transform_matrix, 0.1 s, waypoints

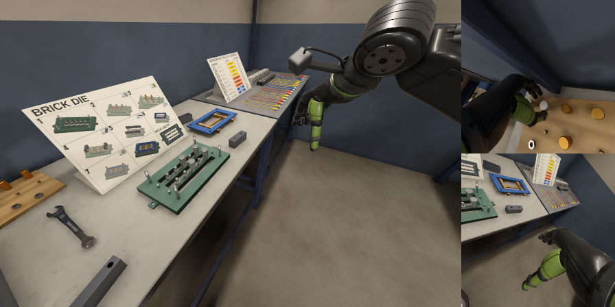R 457 -181 231, 0 0 -100, 100 0 0, 96, tips 15 -12 123, 21 106 124, 4 106 125, -13 107 122, -28 104 102. L 358 781 68, 0 0 -100, 20 -98 0, 34, tips 15 -22 125, 23 -71 125, 6 -72 126, -10 -40 66, -21 -40 59. Base. Camera 107 2 441, 78 0 -62, 0 -100 0
right matrix: 0.002 1.000 -0.003 0.457 1.000 -0.002 0.000 -0.181 0.000 -0.003 -1.000 0.231; gripper: 0.096; thumb: 0.015 -0.012 0.123; index: 0.021 0.106 0.124; middle: 0.004 0.106 0.125; ring: -0.013 0.107 0.122; little: -0.028 0.104 0.102
left matrix: 0.979 0.204 -0.001 0.358 0.204 -0.979 0.004 0.781 0.000 -0.004 -1.000 0.068; gripper: 0.034; thumb: 0.015 -0.022 0.125; index: 0.023 -0.071 0.125; middle: 0.006 -0.072 0.126; ring: -0.010 -0.040 0.066; little: -0.021 -0.040 0.059
base: 0.000 0.000 0.000

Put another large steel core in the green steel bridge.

right matrix: 0.002 1.000 -0.002 0.457 1.000 -0.002 0.001 -0.181 0.001 -0.002 -1.000 0.231
left matrix: 0.979 0.204 -0.001 0.357 0.204 -0.979 0.003 0.780 -0.001 -0.004 -1.000 0.062; gripper: 0.037; thumb: 0.015 -0.020 0.125; index: 0.023 -0.074 0.125; middle: 0.006 -0.074 0.126; little: -0.021 -0.040 0.060
base: 0.000 0.000 -0.001
